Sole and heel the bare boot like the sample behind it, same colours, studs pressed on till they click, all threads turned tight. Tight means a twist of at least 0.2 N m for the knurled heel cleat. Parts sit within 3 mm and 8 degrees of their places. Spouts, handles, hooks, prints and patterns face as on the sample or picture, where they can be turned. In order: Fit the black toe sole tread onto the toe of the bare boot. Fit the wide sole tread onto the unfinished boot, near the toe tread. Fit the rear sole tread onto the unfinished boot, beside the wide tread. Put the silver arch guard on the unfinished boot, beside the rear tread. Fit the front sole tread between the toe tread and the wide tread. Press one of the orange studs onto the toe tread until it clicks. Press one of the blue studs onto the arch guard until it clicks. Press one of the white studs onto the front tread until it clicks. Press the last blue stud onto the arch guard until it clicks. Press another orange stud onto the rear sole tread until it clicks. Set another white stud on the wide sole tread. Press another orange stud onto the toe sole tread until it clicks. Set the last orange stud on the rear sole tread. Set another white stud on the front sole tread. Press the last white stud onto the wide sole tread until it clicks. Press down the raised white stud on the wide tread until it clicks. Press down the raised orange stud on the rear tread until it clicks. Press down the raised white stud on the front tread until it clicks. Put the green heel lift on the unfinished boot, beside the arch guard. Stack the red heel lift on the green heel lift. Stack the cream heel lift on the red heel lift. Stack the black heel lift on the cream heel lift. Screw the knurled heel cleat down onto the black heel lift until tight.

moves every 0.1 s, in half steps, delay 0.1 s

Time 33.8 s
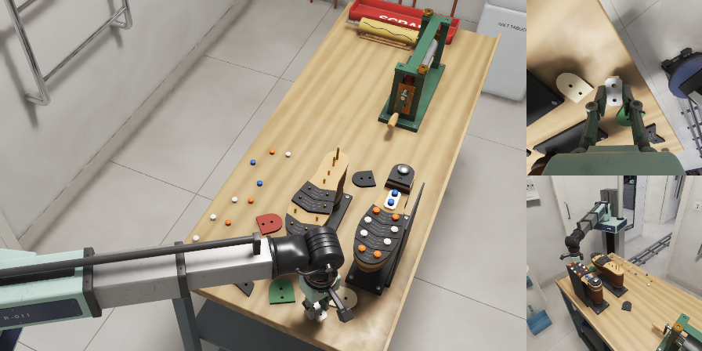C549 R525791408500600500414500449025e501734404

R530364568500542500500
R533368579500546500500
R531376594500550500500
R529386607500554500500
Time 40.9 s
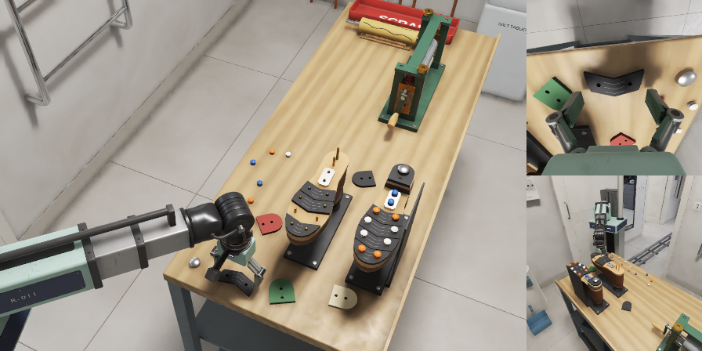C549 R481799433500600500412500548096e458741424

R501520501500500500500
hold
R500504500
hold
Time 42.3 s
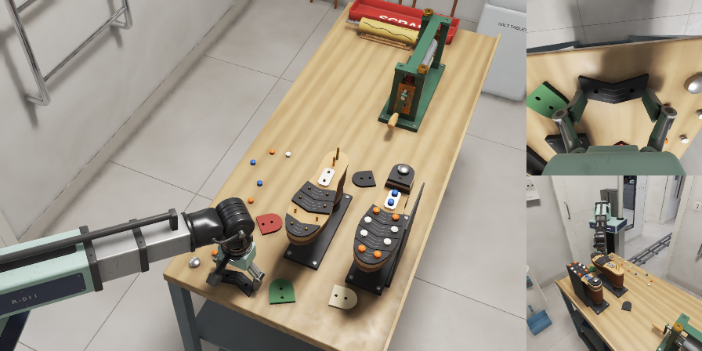C549 R481803434500600500412500548087e458744424

R510420507500540500500
R514410512500558500500
R518408513500570500500
R519412515500578500500
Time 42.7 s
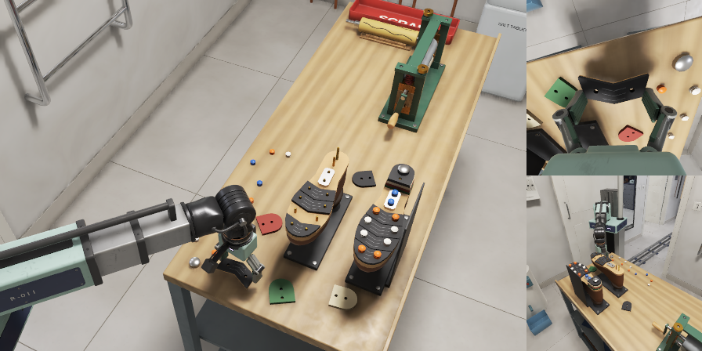C549 R483791435500600500425500567087e460732426

R521416516500580500500
R522422515500582500500
R523428516500582500500
R524432514500584500500
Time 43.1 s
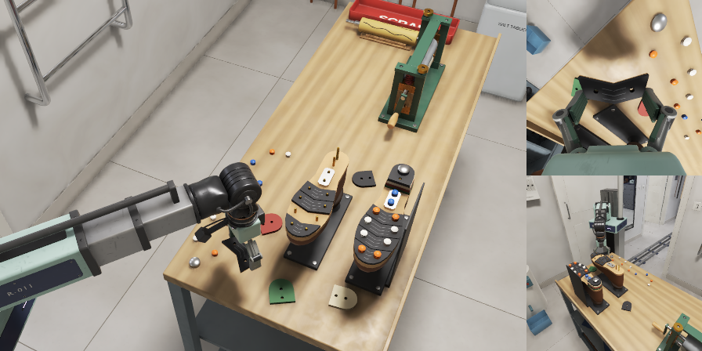C549 R486777437500600499461501592087e464721428

R525436515500584500500
R525440512500584500500
R526444514500582500500
R528448512500582500500
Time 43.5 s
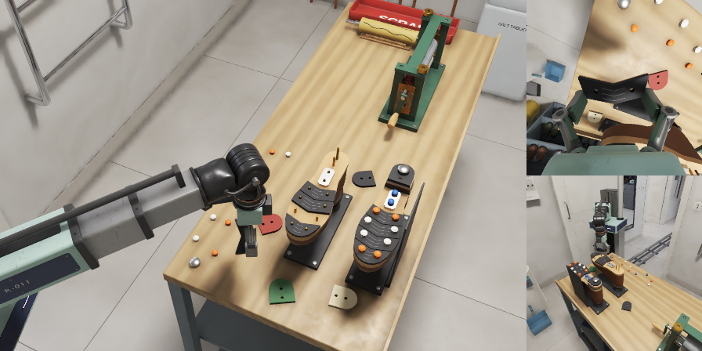C549 R489768439500600499501501600087e467714430

R529450511500582500500
R531454510500584500500
R534460510500584500500
R535464511500584500500
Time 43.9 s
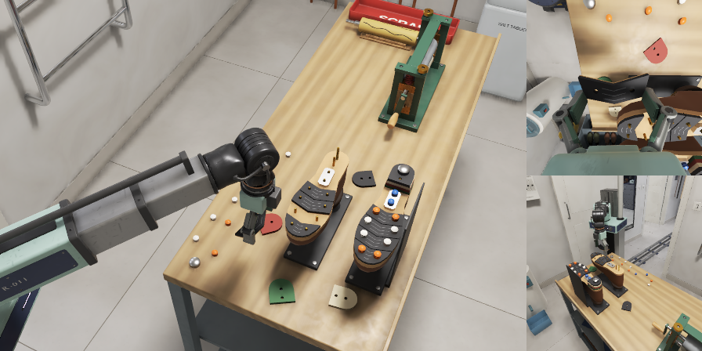C549 R495759441500600499550501586087e473706432

R536468510500582500500
R538474508500582500500
R541480506500582500500
R544484506500582500500
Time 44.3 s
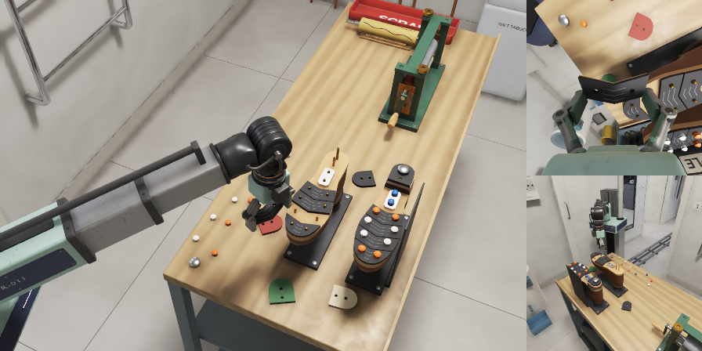C549 R501754443499600499583501555087e479701434

R546490506500584500500
R548494507500584500500
R549500506501584499500
R551504505501582499500
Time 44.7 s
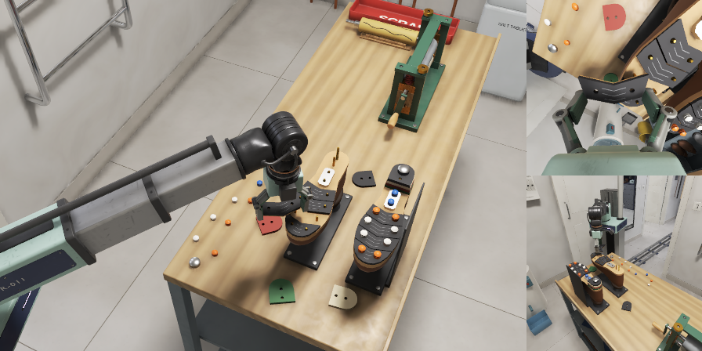C549 R508752444499600499599501512087e487700435

R549508503501580499500
R547514503500572500500
R538520503500558500500
R525522501500540500500
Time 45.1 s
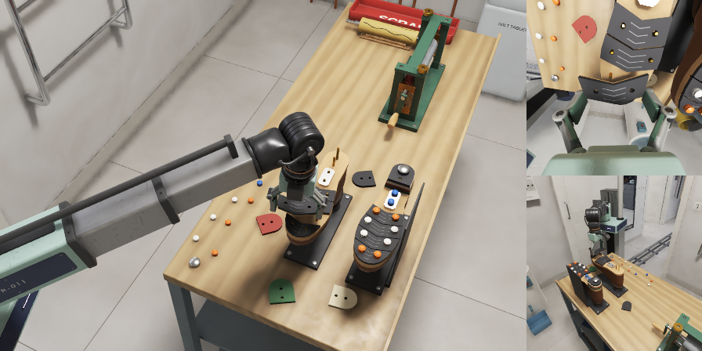C549 R515753444499600500596501474087e493701435

R514518500
R506512500
hold
hold
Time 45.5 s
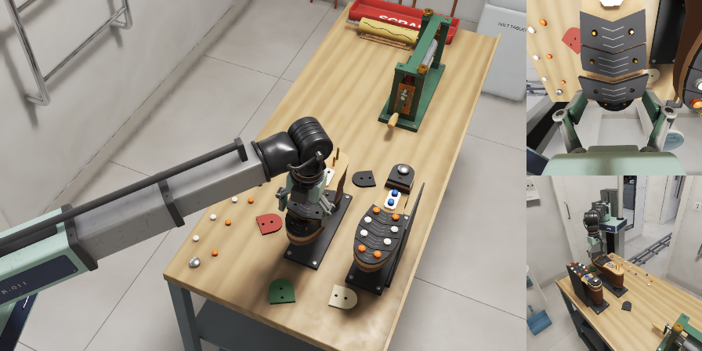C549 R518756444499600500590501457087e496704435

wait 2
R500500500500502500500
R501502499
R501506499
R501510499
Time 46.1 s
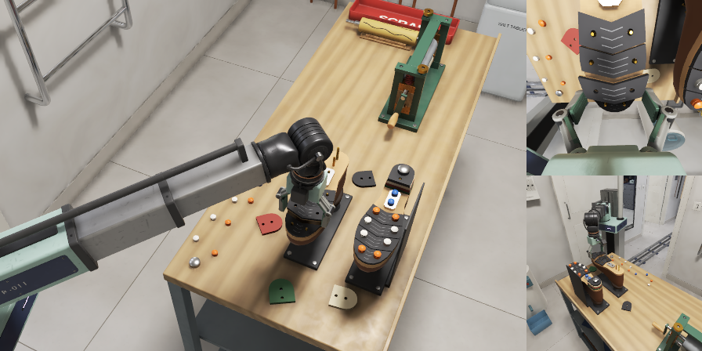C549 R518757444499600500590501457087e496704435

R500514500
R500514500
R500516500
R500516500
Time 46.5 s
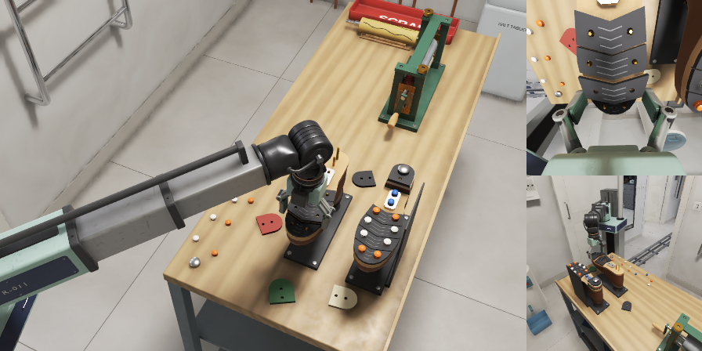C549 R518759444499600500590501456087e496706435

R500516500
R500512500
hold
hold
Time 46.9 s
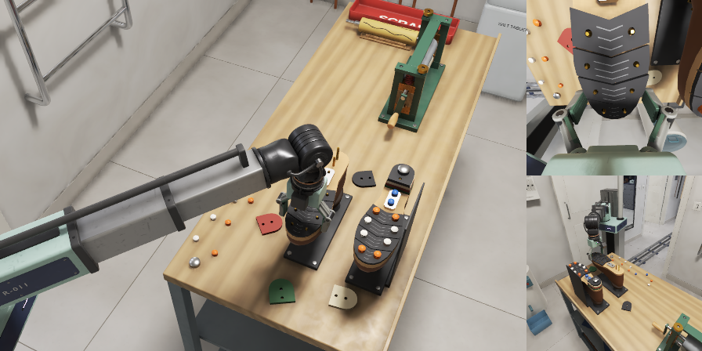C549 R519761444499600500590501456087e496708435

R500502500500500500510
hold
hold
hold
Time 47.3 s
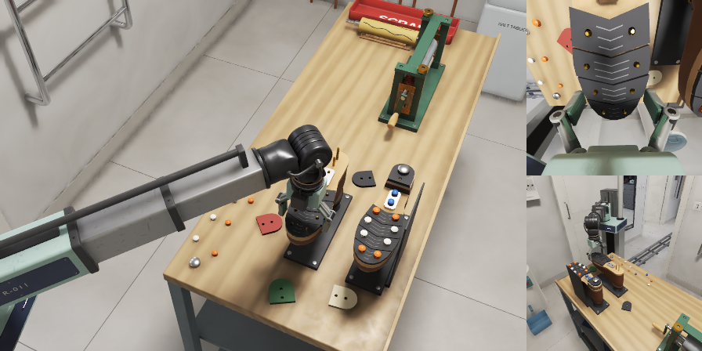C549 R518761444499600500590501456096e496708435

R500498500
R500488500
R494476500
R479468501
R456466503
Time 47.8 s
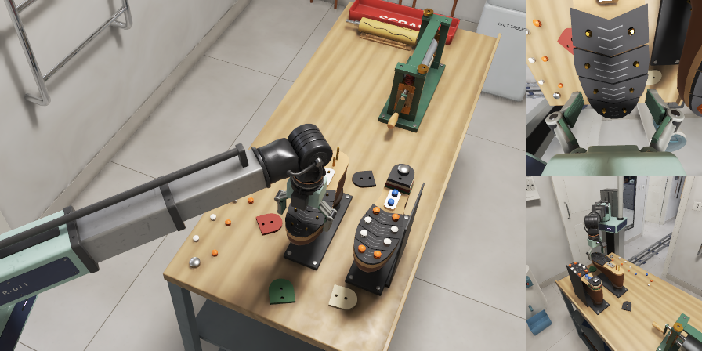C549 R518759444499600500590501456096e495705435

R418472506
R385482512
R361504515
R355530518
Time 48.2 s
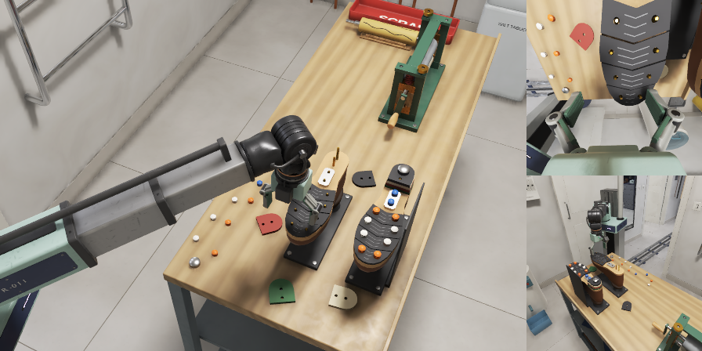C549 R508755445500600500590501456096e486703435

R361564515
R371588514500500500500
R384608513
R396620512
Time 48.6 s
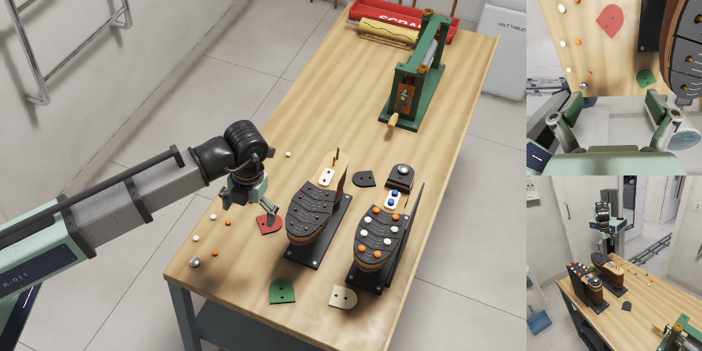C549 R483765448500600500590500456096e459714437

R409628511500500500500
R420626509
R443610507
R465588503
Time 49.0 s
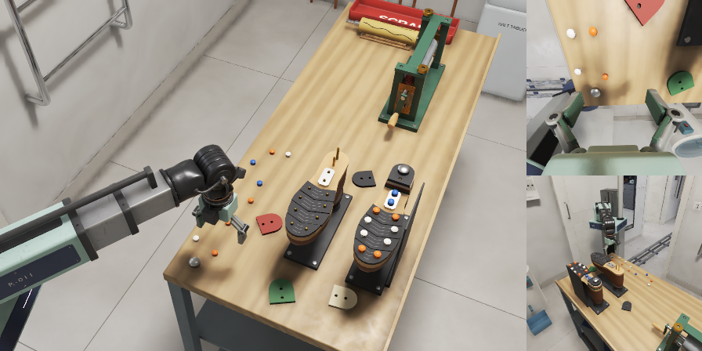C549 R468785450500600500590500456096e446731437

R484554501
hold
hold
hold
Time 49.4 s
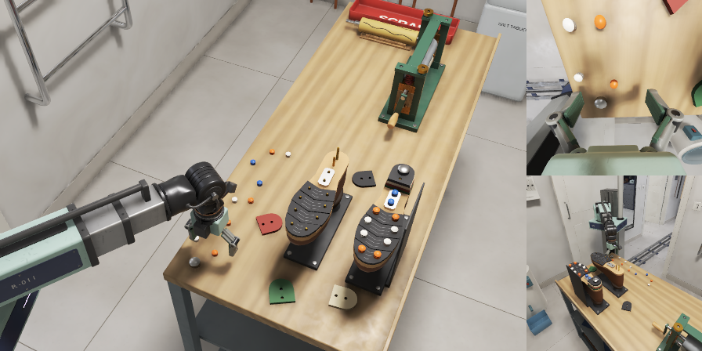C549 R465794450500600500590500456096e444736437

hold
R500516500
R500532503500498500500
R500538503
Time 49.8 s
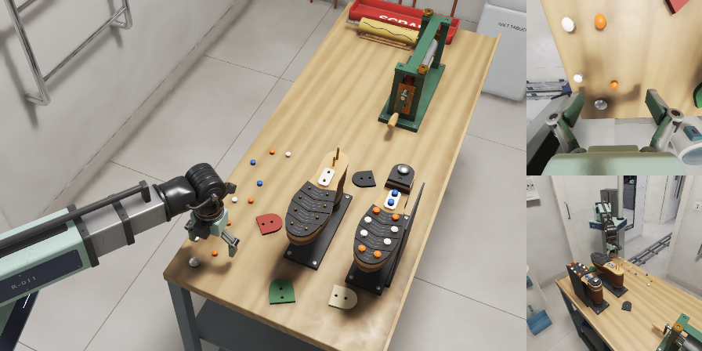C549 R465795450500600500590500456096e444737437

R501532501
R500520500
hold
hold
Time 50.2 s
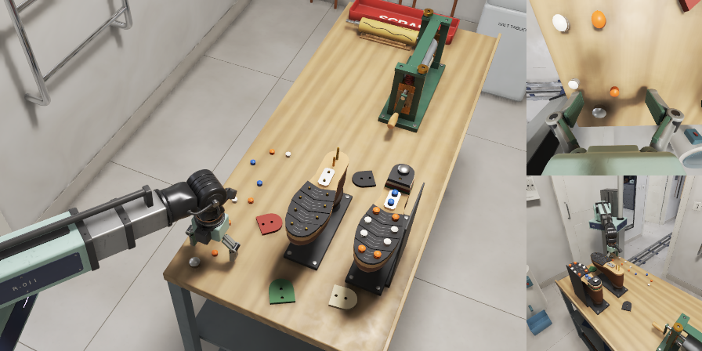C549 R465800451500600500590500457096e444741438

hold
R500500500500500500460
R500500500500500500460
R500500500500500500460
R500500500500500500460
R500500500500500500460
